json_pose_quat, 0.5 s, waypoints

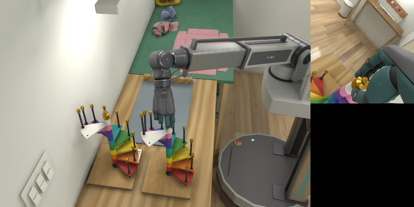R 494 601 1146, -1 0 -100, -33 94 0, 20, tips 15 29 122, 24 62 122, 7 65 123, -9 32 78, -18 32 70. Base. Camera 290 1380 1966, 23 -71 -67, -96 -27 -4
{"arm": {"position": [0.494, 0.601, 1.146], "rotation": [0.005, 0.169, -0.986, 0.001], "gripper": 0.020, "thumb": [0.015, 0.029, 0.122], "index": [0.024, 0.062, 0.122], "middle": [0.007, 0.065, 0.123], "ring": [-0.009, 0.032, 0.078], "little": [-0.018, 0.032, 0.070]}, "base": [0.000, 0.000, 0.000]}

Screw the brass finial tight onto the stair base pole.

{"arm": {"rotation": [0.005, 0.077, -0.997, 0.002], "gripper": 0.003, "thumb": [0.016, 0.038, 0.119], "index": [0.023, 0.060, 0.122], "middle": [0.006, 0.060, 0.121], "ring": [-0.008, 0.030, 0.071], "little": [-0.016, 0.031, 0.063]}}
